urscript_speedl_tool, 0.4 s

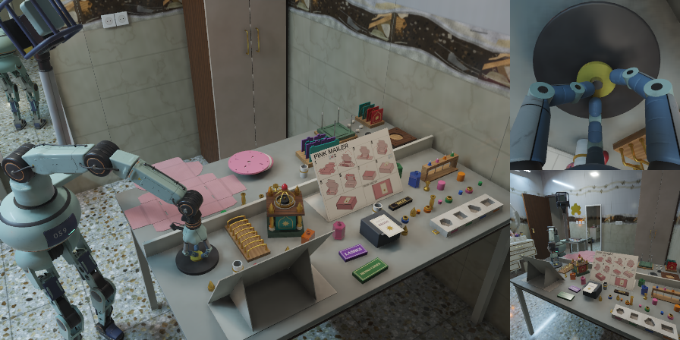R -272 1237 1267, -1 100 1, 76 0 65, 25, tips 0 -9 139, 28 13 147, -19 11 144. Base. Camera 1271, -2 56 83, 100 4 0

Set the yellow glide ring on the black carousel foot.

speedl(in_tool([0.002, 0.000, 0.000, -0.01, 0.01, 0.00]), a=5)
rq_move(255)
set_thumb([0.000, -0.006, 0.002])
set_index([0.005, 0.004, 0.004])
set_middle([-0.012, 0.007, 0.009])
set_base([0.000, -0.001, -0.002])
